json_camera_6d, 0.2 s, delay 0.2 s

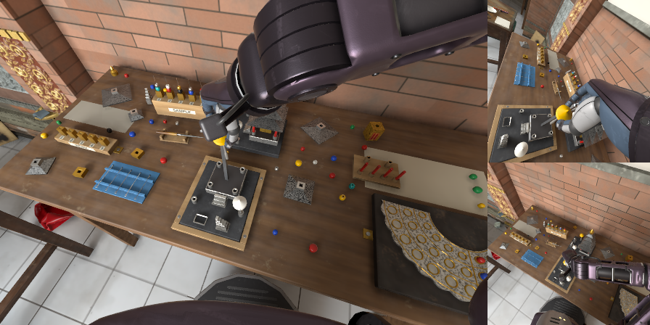R -35 -46 343, -6 56 82, -59 -68 42, 15, tips 13 20 104, 13 58 105, 6 37 54, -8 35 48, -18 35 44. Base. Head 7 56. Camera 1323, 0 -56 -83
{"arm": {"position": [-0.035, -0.046, 0.343], "rotation": [-0.802, 0.463, -0.377, -0.594, -0.685, 0.423], "gripper": 0.015, "thumb": [0.013, 0.020, 0.104], "index": [0.013, 0.058, 0.105], "middle": [0.006, 0.037, 0.054], "ring": [-0.008, 0.035, 0.048], "little": [-0.018, 0.035, 0.044]}, "base": [0.000, 0.000, 0.000], "head": [0.114, 0.974]}

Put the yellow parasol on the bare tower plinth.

{"arm": {"position": [-0.104, -0.003, 0.393], "rotation": [-0.812, 0.418, -0.407, -0.575, -0.689, 0.441], "gripper": 0.001, "thumb": [0.013, 0.027, 0.103], "index": [0.014, 0.051, 0.104], "middle": [0.006, 0.037, 0.054], "ring": [-0.008, 0.035, 0.048], "little": [-0.018, 0.035, 0.044]}, "base": [0.000, 0.000, 0.000], "head": [0.112, 0.974]}
